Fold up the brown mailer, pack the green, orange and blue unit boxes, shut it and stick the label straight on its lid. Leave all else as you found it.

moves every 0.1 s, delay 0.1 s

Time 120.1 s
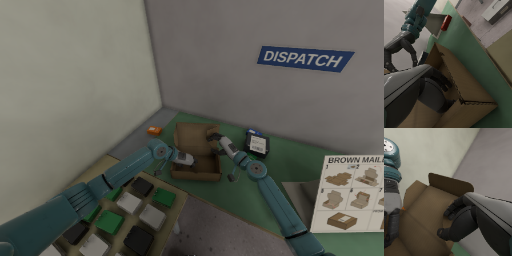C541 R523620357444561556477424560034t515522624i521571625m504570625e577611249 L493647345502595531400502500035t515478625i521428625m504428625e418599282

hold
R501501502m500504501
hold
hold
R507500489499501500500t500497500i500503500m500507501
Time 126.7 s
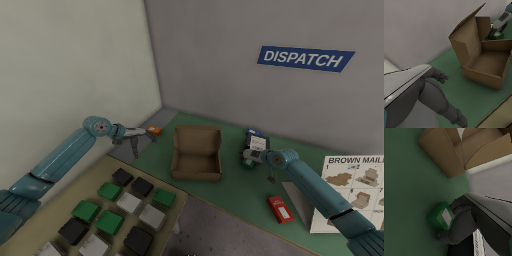C541 R577648352526591532422500563048t515514624i521578625m504578625e602596255 L445619350523596488452500412096t515510624i522396625m504397626e391588272

R498495497 L500502510500478497500
R493486492 L500502511500476497500
R489482486 L500501512501475496500
R486484482 L500502511501475496500
R483482479 L500502511501475497500
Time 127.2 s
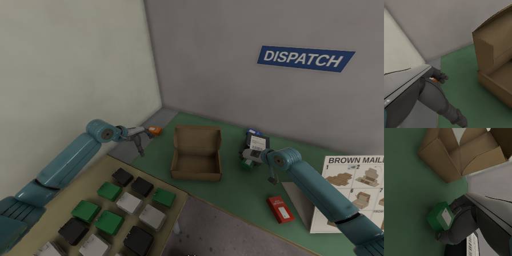C541 R572641347526591532422500563048t516514625i521577626m504577626e604597251 L445620356532595500494502400096t515510624i522396625m504397626e395593270

R483474479 L500502511500475497500
R481469477500498500500 L501502511500475497500
R477468473500496500500 L501502511501475497500
R472474469499493501500 L501502511501475497500
R466484465499489501500 L501502511501475497500
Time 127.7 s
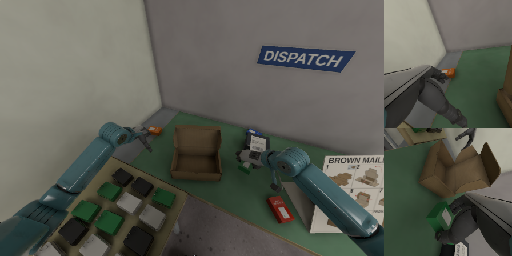C541 R560627333524591533419500558048t516514625i521577626m504577626e608596246 L446621363534592517540502408096t515510624i522396625m504397626e406601271

R459492470500487500500 L501503511500475497500
R452497480500486500500 L501502511500475497500
R448500492499486500500 L501501509501481497500
R446501500499487500500 L500501504501491499500
R446501505500487500500e466510525 L499500501
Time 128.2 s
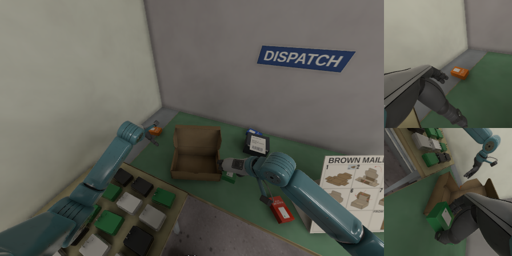C541 R535625324515591537407501537048t516514625i521577626m504577626e599599252 L446622368530591530570500429096t515510624i522396625m504397626e417604275

R446501506500487501500 L500500500500500500500
R446502506500487501500
R446502506500487500500
R449502511500488500500
R454501520500489501500
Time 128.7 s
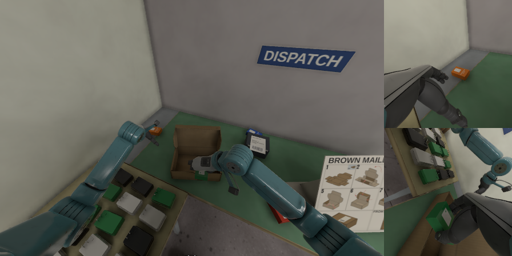C541 R505626328506591540401501514048t516514625i521577626m504577626e580601266 L446622368530591530570500429096t515510624i522396625m504397626e417604275

R467501531500492501500
R485500543500496500500
R498500539
R502499522
R502500507501500501500
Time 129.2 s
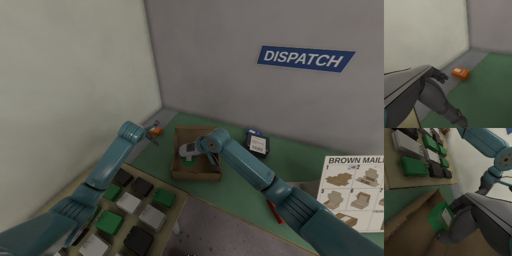C541 R497626345503592540400501506048t516514625i521577626m504577626e568593277 L446622368530591530570500429096t515510624i522396625m504397626e417604274

hold
hold
hold
R500514503
R500528504
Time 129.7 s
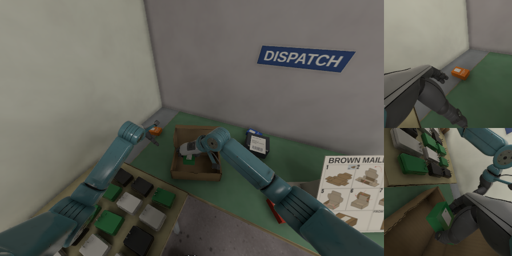C541 R497628346502591541400500506048t516514625i521577626m504577626e568594277 L446622368530591530570500429096t515510624i522396625m504397626e417604275

R499533503
R499530501
R500524500
R500519499
R500517499
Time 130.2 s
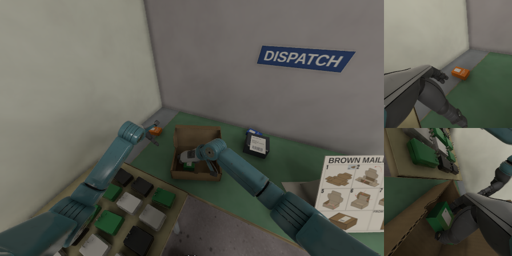C541 R496643346502591541400500506048t516514625i521577626m504577626e565597274 L446622368530591530570500429096t515510624i522396625m504397626e417604275

R500515500t500515498i499490498
R500508500
hold
R501501500
hold
Rt500512499i500493499m500496499
Rt500504500i500498500m500498500
Rt500499500i500501500m500501500
Rt500499500i500501500m500501500
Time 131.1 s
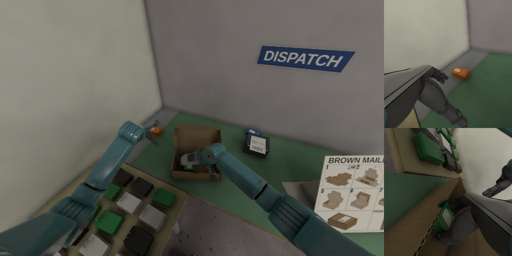C541 R497647346502591541400500506052t515512625i520579625m504579626e565598273 L446622368530591530570500429096t515510624i522396625m504397626e417604275

Rt500498500i500502500m500502500
Rt500498500i500502500m500502500
Rt500495500i500507500m500507500
Rt500494500i500510500m500508500
Rt500496500i501511500
Ri501509500
R499498500
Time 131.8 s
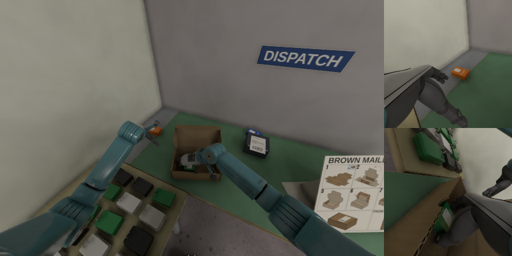C541 R497647346502591541400500506067t515506625i521589626m504587626e565598273 L446622368530591530570500429096t515510624i522396625m504397626e417604275

R499485500
R500469500i500498500
R501457499i500496500
R503453495i500496500
R510465478i500497500
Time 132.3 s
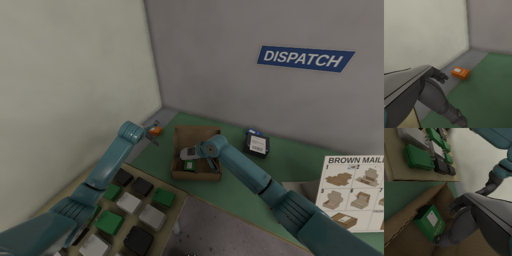C541 R497630345502591541400500506067t515506625i521589626m504587626e569595276 L446622368530591530570500429096t515510624i522396625m504397626e417604275

R519482461
R535493461500504500500
R548497470500508500500
R557499480500510499500
R562500486501512499500
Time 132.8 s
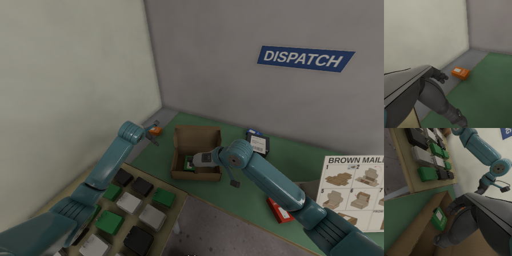C541 R517625329507591541401500516066t515506625i521587626m504588626e589599262 L446622368530591530570500429096t515510624i522396625m504397626e417604275

R564500489501513499500e541498464
R564499491501513499500
R562497498501513499500
R560493509501513499500
R552488525502513499500
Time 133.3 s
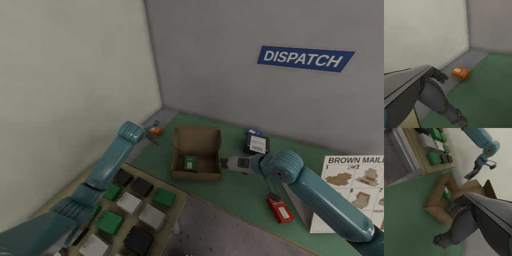C541 R551623327517590541408500539066t515506625i521587626m504588626e609594246 L446622368530591530570500429096t515510624i522396625m504397626e417604275

R545484539502513499500
R540481546501513499500
R536481544501512499500
R522488528501508499500
hold
